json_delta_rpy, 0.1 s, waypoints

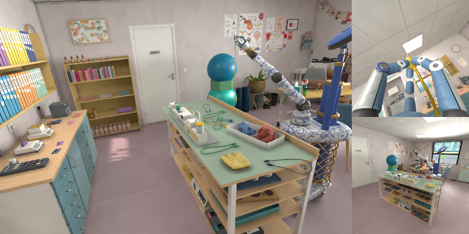R 587 -303 1667, 71 1 70, 66 -36 -66, 10, tips 0 -10 145, 14 2 146, -14 6 147. Base. Camera 1068 1648 1660, 7 -93 -36, -100 -5 -8

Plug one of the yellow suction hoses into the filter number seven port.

{"arm": {"position": {"x": 0.4, "y": 0.5, "z": -0.3}, "grip": 0.00, "thumb": {"thumb_x": 0.0, "thumb_y": 1.0, "thumb_z": -0.3}, "index": {"index_x": -10.8, "index_y": -0.3, "index_z": -4.1}, "middle": {"middle_x": 12.0, "middle_y": -4.2, "middle_z": -5.3}}}
